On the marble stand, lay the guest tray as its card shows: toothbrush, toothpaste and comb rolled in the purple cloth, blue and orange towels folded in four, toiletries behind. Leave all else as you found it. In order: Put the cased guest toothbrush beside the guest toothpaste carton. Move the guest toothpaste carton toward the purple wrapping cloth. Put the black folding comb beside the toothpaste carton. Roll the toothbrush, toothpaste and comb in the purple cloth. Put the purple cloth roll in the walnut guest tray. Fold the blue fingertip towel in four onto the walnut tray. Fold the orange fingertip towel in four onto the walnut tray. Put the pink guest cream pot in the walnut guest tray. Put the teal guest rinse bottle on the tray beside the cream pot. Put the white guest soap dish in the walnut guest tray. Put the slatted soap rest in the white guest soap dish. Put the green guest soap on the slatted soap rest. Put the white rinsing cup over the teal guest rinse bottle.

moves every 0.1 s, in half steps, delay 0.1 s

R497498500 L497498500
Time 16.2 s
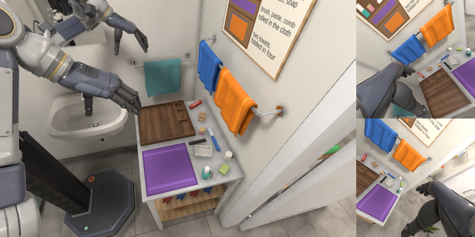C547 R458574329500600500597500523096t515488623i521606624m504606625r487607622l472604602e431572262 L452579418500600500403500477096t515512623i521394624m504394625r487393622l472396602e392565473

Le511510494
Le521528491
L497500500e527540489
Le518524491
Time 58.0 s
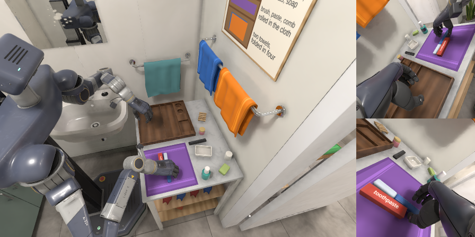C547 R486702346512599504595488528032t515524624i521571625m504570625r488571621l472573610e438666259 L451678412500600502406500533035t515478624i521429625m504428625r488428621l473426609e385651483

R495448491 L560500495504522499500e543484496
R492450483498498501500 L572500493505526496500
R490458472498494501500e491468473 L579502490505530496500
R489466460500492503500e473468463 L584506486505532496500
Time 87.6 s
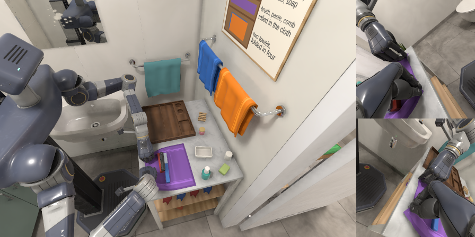C547 R460703332500600500477500597000t514542625i520548625m504549626r488547622l472549610e424658246 L453707365500600500477500597000t514463627i521452625m504453626r487453622l473451609e423652463

hold
hold
hold
hold
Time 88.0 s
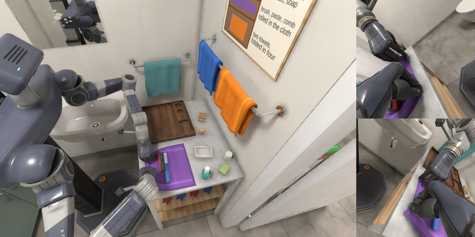C547 R460703332500600500477500597000t514542625i520548625m504549626r488547622l472549610e424658246 L453707365500600500477500597000t514464627i521453625m504453626r487453622l473451609e423652463

hold
hold
hold
hold
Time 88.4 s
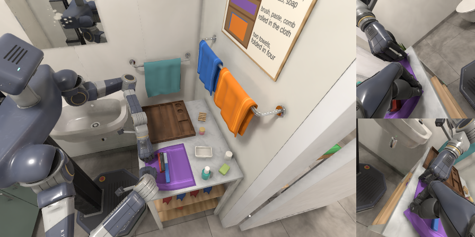C547 R460703332500600500477500597000t514542625i520548625m504549626r488547622l472549610e424658246 L453707365500600500477500597000t514464627i521453625m504453626r487453622l473451609e423652463

hold
hold
hold
L500502500t502479494i499506498
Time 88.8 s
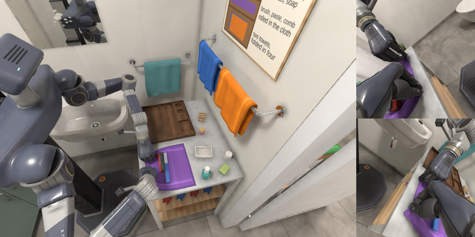C547 R460703332500600500477500597000t514542625i520548625m504549626r488547622l472549610e424658246 L453707365500600500477500597000t514464627i521453625m504453626r487453622l473451609e423652463

L500496500t503474491i499509496m501505497
L497488500t503473491i498510496
R494498499 L493482501
R492498499 L491482502t503474491
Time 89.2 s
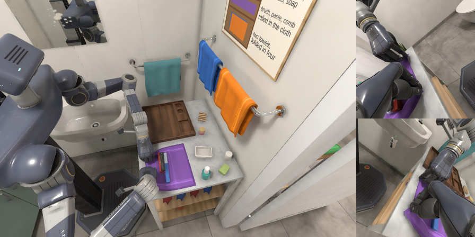C547 R460703332500600500477500597000t514542625i520548625m504549626r488547622l472549610e424658246 L453705365500600500478500597000t513461626i520450625m504452626r487453622l473451609e423652464

R492498499 L491484502
R492500499 L490488500
R489500499 L489492499i501513495
R485498497 L486494499
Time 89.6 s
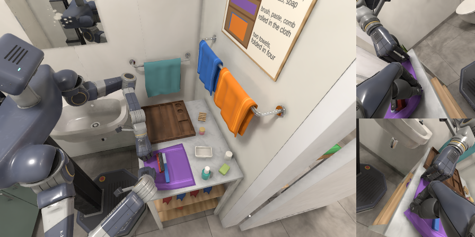C547 R459703332500600500477500597000t514542625i520548625m504549626r488547622l472549610e422659246 L451703365500600500478500597000t514461626i520450626m504451626r487453622l473451609e423651464

R482498497 L480494498
R476498496 L476496496
R475498494 L475498497e500494503
R475496494 L475498497
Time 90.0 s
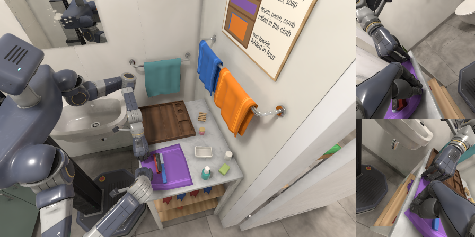C547 R454702330500600500477500597000t514542625i520548625m504549626r488547622l472549610e418659244 L446702364500600500478500597000t514460626i523451625m504451627r487453622l473451609e422650465

R476496496e484494493 L476496496
R481498495e487494493 L479498496
R486500496e489498496 L485500497
R492498499e496500498
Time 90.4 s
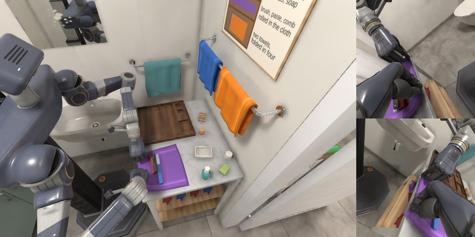C547 R450702329500600500477500597000t514542625i520548625m504549626r488547622l472549610e415658243 L443702363500600500477500597000t514460626i523451625m504451627r487453622l473451609e422650465

R496498501 L496500501
hold
hold
hold
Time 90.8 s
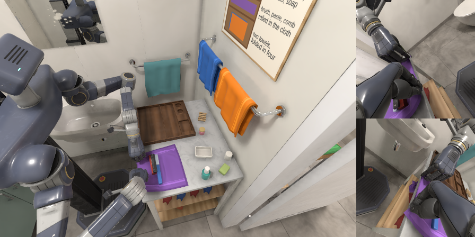C547 R450702329500600500477500597000t514542625i520548625m504549626r488547622l472549610e415658243 L442702363500600500478500597000t514460626i523452625m504451627r487453622l473451609e422650465

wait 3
R501496502 L501496502
R504492502 L504492502
R508488504 L508488504
R511486504 L513486503
R514484504 L515484503
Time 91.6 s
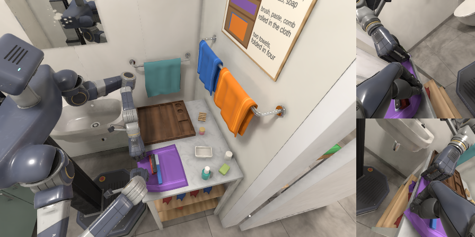C547 R452700330500600500477500597000t514542625i520548625m504549626r488547622l472549610e417657243 L444700364500600500478500597000t514460626i523452625m504451627r487453622l473451609e423649465

R517484505 L515482503
R519482505501500502500 L517482505
R519482505500500503500 L518484506500500503500
R519484505498500504500 L518484506498500507500
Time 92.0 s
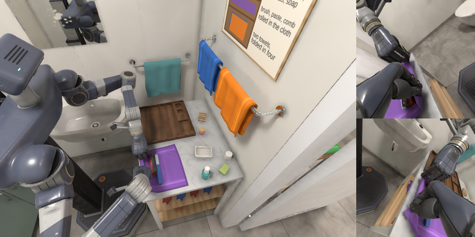C547 R456697331499600500477500597000t514542625i520548625m504549626r488547622l472549610e422656245 L448697364500600500478500597000t514460626i523452625m504451627r487453622l473451609e423647465

R521486506498500507500 L519484505498498507500
R523488507498500510500 L519488505499500508500
R522490508498500510500 L521490506498500510500e506494495
R523494507499500508500 L522494508498500510500
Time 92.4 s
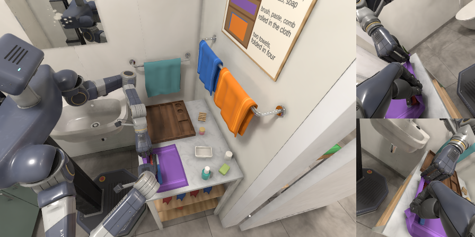C547 R461694332493600498477500597000t514542625i520548625m504549626r488547622l472549610e430654247 L452694365493600499477500597000t514460626i523452625m504451627r487453622l473451609e425646464

R523494507499500508500 L523494507498500507500
R525496506496500508500e535486515 L522496505498500510500
R523498507498500510500e534486516 L522498505498500510500
R523500507498500510500 L523500507498500510500
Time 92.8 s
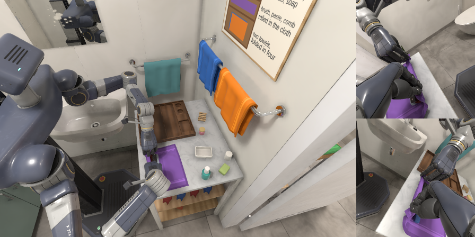C547 R466693333486599496477500597000t514542625i520548625m504549626r488547622l472549610e437651250 L457693367486599497477500597000t514460626i523452625m504451627r487453622l473451609e426647463

R526502507498500510500 L522502508498500510500
R523504507498500510500 L521504506498500510500
R522506508498500510500 L522506505498500510500
R523508507496500511500 L522510505497500513500
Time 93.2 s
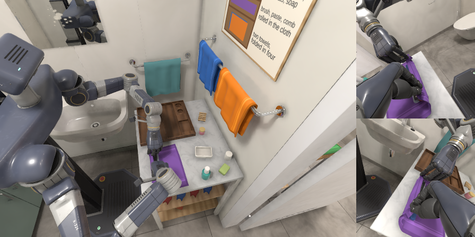C547 R472694334478597495477500597000t514542625i520548625m504549626r488547622l472549610e443651255 L463694368478598495478500597000t514460626i523452625m504451627r487453622l473451609e427649460

R522510505496500511500 L521510506497498513500
R519512505498500510500 L517512505498500510500
R515512506498500510500 L512512506498500510500
R511510504498500507500 L508508504498500507500
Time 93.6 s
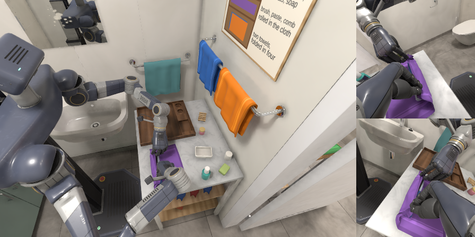C547 R476696335470595493477500597000t514542625i520548625m504549626r488547622l472549610e448651260 L467696369470595493477500597000t514460626i523452625m504451627r487453622l473451609e429652457

R507506502498500504500 L507506502498500504500e507498492
R504502502 L504504502500500503500m500508496
hold
hold
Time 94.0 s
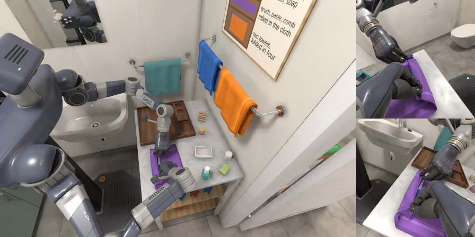C547 R478698336467594492477500597000t514542625i520548625m504549626r488547622l472549610e450652262 L468698369466594492478500597000t514460626i523452625m504451627r487453622l473451609e430651456

hold
hold
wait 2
R497498500501500502500
hold
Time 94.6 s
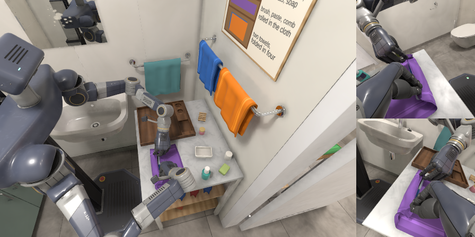C547 R478697336467594492477500597000t514542625i520548625m504549626r488547622l472549610e449652262 L468697369467594492477500597000t514460626i523452625m503451627r487453622l473451609e430651456

hold
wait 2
R501502502498500501500 L498500501
R504504502 L503502503500500503500
R505506503498500504500 L508506504499500506500
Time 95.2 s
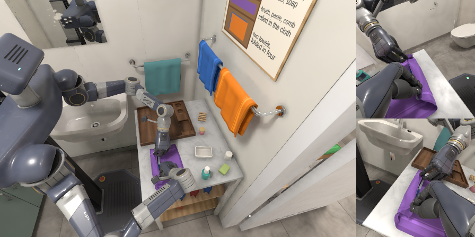C547 R479698336466594492477500597000t514542625i520548625m504549626r488547622l472549610e450652262 L468698369466594492477500597000t514460626i523452625m503451627r487453622l473451609e430652456

R508508504499500506500 L510506502498500507500
R510510502498500507500e515496516 L508508504498500507500
R511512501498500507500 L509510505498500507500
R511512504498500507500 L509512505499500506500
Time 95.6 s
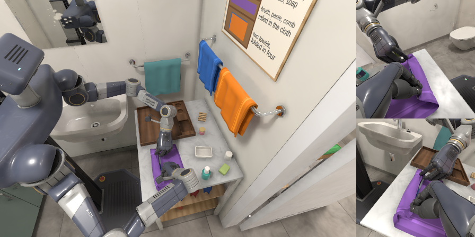C547 R481700336462592491477500597000t514542625i520548625m504549626r488547622l472549610e453652266 L471699370461592491477500597000t514460626i523452625m503451627r487453622l473451609e431653453

R510514502498500507500 L509512505499500506500
R507514502498500504500 L507514505499500506500
R507512502498500504500 L504514505498500504500
R504510502 L503512503500500503500
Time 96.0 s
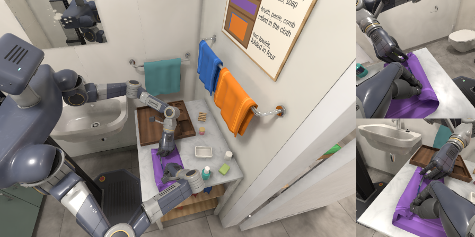C547 R483703337458590490477500597000t513542625i520548625m504549626r488547622l472549610e455653269 L473701371457590490477500597000t514460626i523452625m503451627r487453622l473451609e432654451

R501506502500500503500 L501512504500500503500
R500504500
hold
R497502500
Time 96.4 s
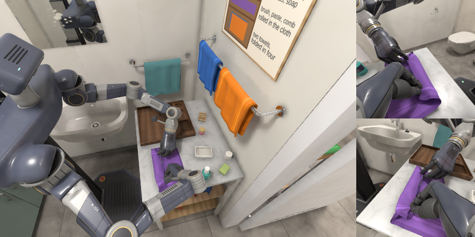C547 R484704337456589490477500597000t513542625i520548625m504549626r488547622l472549610e456653270 L474702371456589489477500597000t514460626i523452625m503451627r487453622l473451609e433655450

hold
hold
hold
hold
